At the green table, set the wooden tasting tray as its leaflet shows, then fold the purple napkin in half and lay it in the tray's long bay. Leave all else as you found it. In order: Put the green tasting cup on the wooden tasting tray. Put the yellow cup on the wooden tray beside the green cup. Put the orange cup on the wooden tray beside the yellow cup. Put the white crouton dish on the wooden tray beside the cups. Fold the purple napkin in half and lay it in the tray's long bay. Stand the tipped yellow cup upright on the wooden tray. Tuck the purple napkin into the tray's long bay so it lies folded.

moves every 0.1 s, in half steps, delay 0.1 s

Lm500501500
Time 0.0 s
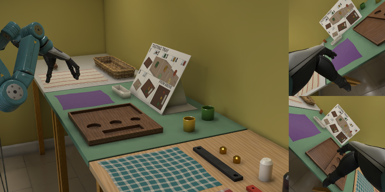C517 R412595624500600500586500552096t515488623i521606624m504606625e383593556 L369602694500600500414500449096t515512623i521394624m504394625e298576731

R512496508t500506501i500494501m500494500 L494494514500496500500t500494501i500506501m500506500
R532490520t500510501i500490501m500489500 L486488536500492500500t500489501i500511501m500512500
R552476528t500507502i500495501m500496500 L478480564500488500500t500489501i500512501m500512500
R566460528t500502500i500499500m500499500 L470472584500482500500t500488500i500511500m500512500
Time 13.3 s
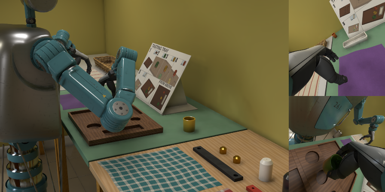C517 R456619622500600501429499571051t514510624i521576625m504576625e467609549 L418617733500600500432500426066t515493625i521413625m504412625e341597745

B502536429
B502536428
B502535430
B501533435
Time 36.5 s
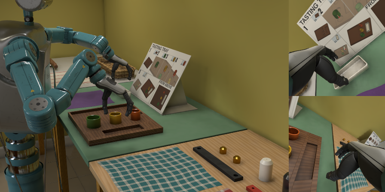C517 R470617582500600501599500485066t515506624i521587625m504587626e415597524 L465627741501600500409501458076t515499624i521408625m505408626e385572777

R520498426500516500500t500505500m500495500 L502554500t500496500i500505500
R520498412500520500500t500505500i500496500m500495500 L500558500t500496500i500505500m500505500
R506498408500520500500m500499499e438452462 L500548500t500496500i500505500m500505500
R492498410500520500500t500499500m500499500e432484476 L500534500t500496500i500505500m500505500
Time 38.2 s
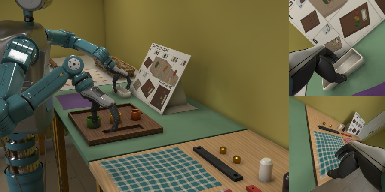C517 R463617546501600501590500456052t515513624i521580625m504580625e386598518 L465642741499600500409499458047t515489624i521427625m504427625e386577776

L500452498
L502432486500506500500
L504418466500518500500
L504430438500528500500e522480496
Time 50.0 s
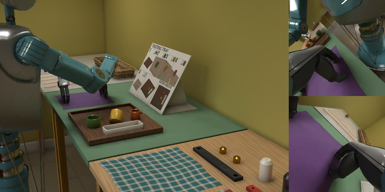C517 R440646735500600500463500593052t515513624i521580625m504579625e441602644 L392646714500600500463500593051t515486624i521421625m504420625e322584767

R502510498 Li500498500
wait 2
Rt500505500i500495500m500496500 L500510502t500495500i500504500m500504500
R500512500 Li500505500
Ri500495500 Lm500505500
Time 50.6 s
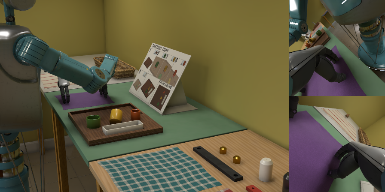C517 R440646735500600500463500593050t515513624i521577625m504579625e441602644 L392646714500600500463500593050t515486625i521421625m504422625e322584767

Rt500501500i500495500m500495500 Lt500499500i500505500m500505500
R502512498500500500500i500495500 Li500501500m500505500
Ri500495500m501500500 Lm500505500
Rt501501500i500495500m500501500 Lm500505500
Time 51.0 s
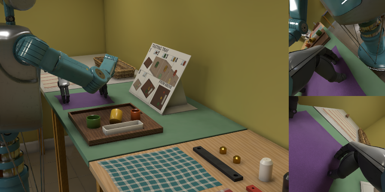C517 R440646735500600501463499593047t515512624i521572625m504577625e441603644 L392646714500600500463500593047t515487625i521422625m504428625e322584767

Ri500495500 Lm500505500
Ri500494500 Li500501500m500505500
Ri500496500 Lt500494500i500503500m500502500
Rt501512499i500492498m500496500 Lt501482498i500510499m500505499
Rt502523497i499485496m500492499 Lt502471494i500517497m500509497
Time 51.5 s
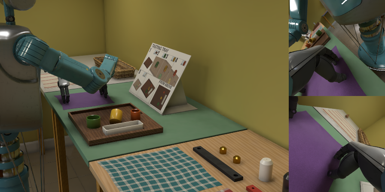C517 R440646736500600501463499593047t515513624i521571626m504578625e441603644 L392646714501600500463500593043t516485625i521424625m504429625e322584767

Rt502532493i499479494m501490498 Lt502469492i499519496m500511497
Rt502531493i499485495m501491498 Lt502476493i499517496m500510498
Rt502525493i500489497m500491498 Li500514496m500508498
Ri500492498m500492499 L498506504t500493498i500511497m500507499
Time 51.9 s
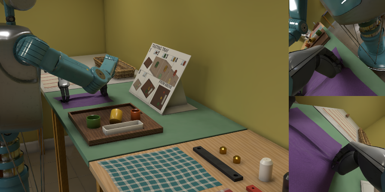C517 R441647736500600501463500593007t517538620i520553621m504567623e441603644 L392647714500600500463500593000t517454618i520440622m504443622e322585767

Rt501512496i500490497m500492499 Lt500494498i500510497m500506499
Rt501514495i499488496m500493499 Lt500492498i500511497m501507499
Rt501515495i499487496m500495500 Lt500491497i500512497m501507499
R502508498t501516494i499486495m500496500 Lt500490496i499513496m501507498
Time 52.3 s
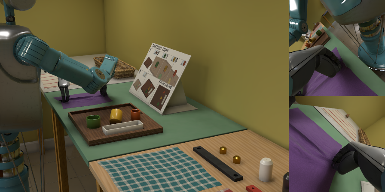C517 R440647735500600501463499593002t516539621i520553623m504558622e441603644 L392646714500600500463500593000t518455619i521441623m505446623e322585767

Rt502517493i500484494m500496500 Lt500488495i499515495m500508497
Rt502519492i500483493m500496499 Lm500508497
Ri500482493m500496499 Lt500487495i500515495
Rt502520492 Lt500486494i499516494m500507497
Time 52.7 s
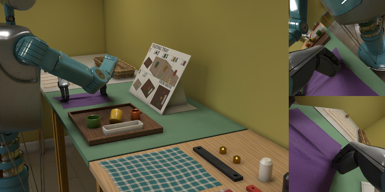C517 R440646735500600501463499593000t515539622i519552624m504555622e441603644 L392646714500600500463501593000t518455620i521442624m504449623e322585767

R506512498i500482493m500497500
Rt503522491i500481492m500497500 Lt500485494i499517494m501506498
Rt503523490m500496499 Li500517493
Ri497481491m501495498 Lt501484493m501506498
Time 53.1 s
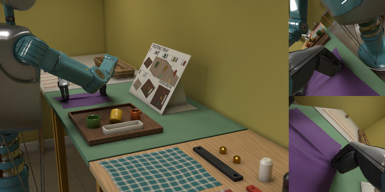C517 R440646736500600501463499593000t515541622i521551625m504554623e441603644 L392646714501600500463501593000t518455621i521442625m505451623e322584767

Rt503521491i497480491m501495498 Lt500483493i499518493m500507497
L496512502t500483492
hold
Ri496480490m500493497 Lt500482492i497519492m500505498
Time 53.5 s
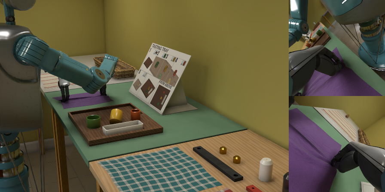C517 R440646735500600501463499593000t515543621i522549625m505554623e441603644 L392646714501600500463501593000t519455621i523443625m505455622e322584767

Rt504519491
R506510498t504520491 L494510502t500481491
R506506498m500493497 L498506502i499520492
R506496498 L498496502t501481491m501505497
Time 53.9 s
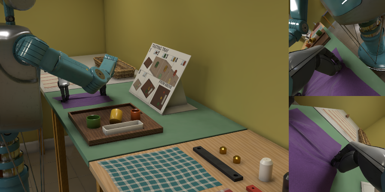C517 R440646735500600501463499593000t514544621i522548625m504553624e441603644 L392646714501600500463500593000t518455621i522442626m504456623e322584767

R506482498t504520491m500492497 L498482502
R502472498 L498470500
R498464500i497483491 L502462500
R498468500t506519491 L502470500
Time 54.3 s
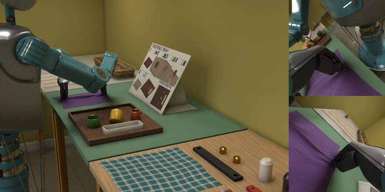C517 R440642735500600500463500593000t512545621i522545624m503553624e442602643 L392642714500600500463500593000t517451620i525448624m505458621e322583767

R500484500t506519491 L500486500
hold
hold
Rm502491496 Lm500501500
Lm500499500
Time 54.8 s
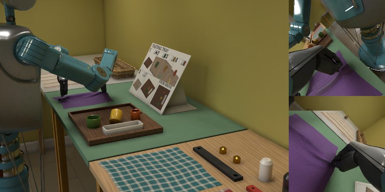C517 R440639735500600500463500593000t512546621i521544624m503554625e443601643 L392638715500600500463500593000t517450620i525448624m505459620e322581768

R500500500 L500500500
Lt501487494i495514494
Lt499495497i496508496m499497502
Lt498503501i496504499m499494504
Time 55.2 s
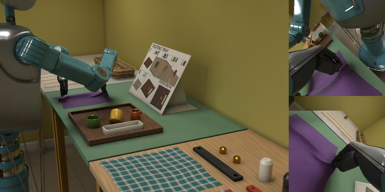C517 R440639735500600500463500593000t511546621i521543623m505554625e443601643 L392638714500600500463500593000t517450620i525447625m505459620e322581768

Lt498511503i498499501m499492505
hold
Lt498509502
Ri499489493
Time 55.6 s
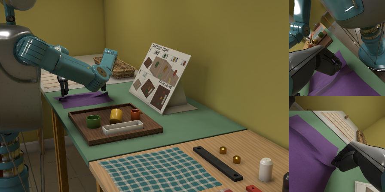C517 R440639735500600500463500593000t511547621i521543623m505553625e443601643 L392638715500600500463500593000t516454621i523445626m504455623e322581768

Lt498506501i500498500m499495502
Lt498515502i500487501m500489501
Rt507515493i499491495m500492495 Lt499526502i499479501m500473502
Rt505507497i501496498m499495497 Lt500527501i499478500m500471501
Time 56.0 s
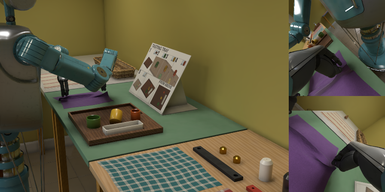C517 R440639735500600500463500593000t511548620i520544622m505554625e443601643 L392638715500600500463500593013t514468623i522438627m504444626e322581768

Rt504499500i501501501m499498499 Lt501518500i499482499m500480499
Rt502493502i500505502m499500500 Li500490499m500489499
Ri500504502 Lt501502500m500495499
Li500499499
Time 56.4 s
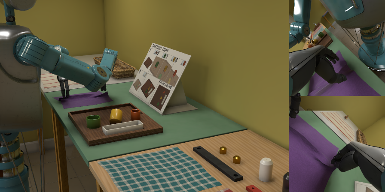C517 R440639735500600500463500593000t512546621i522546624m503554625e443601643 L392638715500600500463500593057t514490624i521417626m504419626e322581768

Ri501502501
Rt502497501m501499500
hold
Rt502508497i499494497m501496498
Rt503519492i498487494m500493496
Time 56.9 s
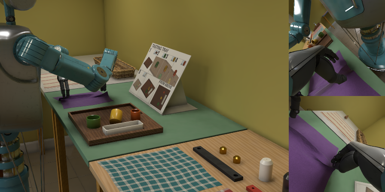C517 R440639735500600500463500593000t513541622i523549625m504553625e443601643 L392638715500600500463500593059t515490624i521416625m504416625e322581768

Rt503520491i498487493m500493496
Rt502509496i497496498m500496498
R500508500t501498501i500502502m501499500 L502510500
R498522502t502492503i504505503m501500501 L504526498
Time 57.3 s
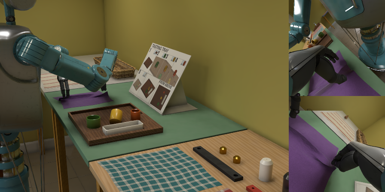C517 R440639735500600500463500593000t511548620i520544623m503553625e443601643 L392639715500600500463500593059t515490624i521416625m504416625e322582767

R498532504t501492502i502505502 L504534498500500498500
R498528504502500500500 L502532500
R498518500t502499500i500497499m500498499 L500520500
R500508500t503512496i498488496m500495497
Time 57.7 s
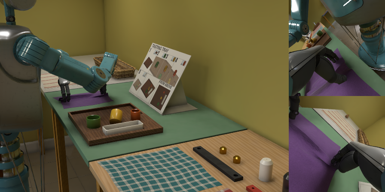C517 R440644735500600501463499593000t512543621i523548625m504553626e442602644 L393644714501600500463500593059t515490624i521416625m504416625e322584767

Rt505523490i496482491m500492495 L500502500
Ri495487494
Rt505517492m501493496
Ri499487493
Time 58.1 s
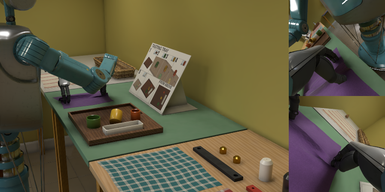C517 R440645735500600501463499593000t511548620i521542623m503552625e442603643 L392646714501600500463500593059t515490624i521416625m504416625e322585767

Ri499487493
Rt508517493m502492496
Ri499487493 L500502500
L500504500
Rt507517492 L500506500
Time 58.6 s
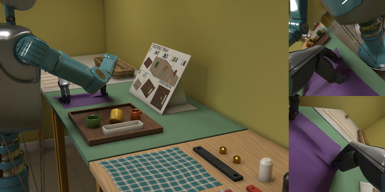C517 R440645735500600501463499593000t511548620i520542622m505553625e442603643 L392646714501600500463500593059t515490624i521416625m504416625e322585766

Rm500491495 L500506500
L500506500
Lm501500500
L500508502500498500500t500499500
Li499500500
